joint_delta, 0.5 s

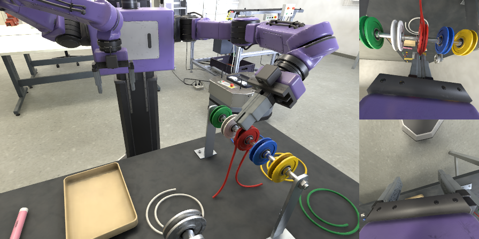R joints 131 37 66 127 93 87 -126, 349 -82 965, 0 0 -100, 0 100 0, 94. L joints 96 31 88 42 -17 -86 -51, 708 179 1013, 20 -73 -66, 98 18 10, 3. Torso joints 684. Camera 1030 -42 1242, -82 21 -52, 25 97 1

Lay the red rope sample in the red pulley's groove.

L501499500498501498501527
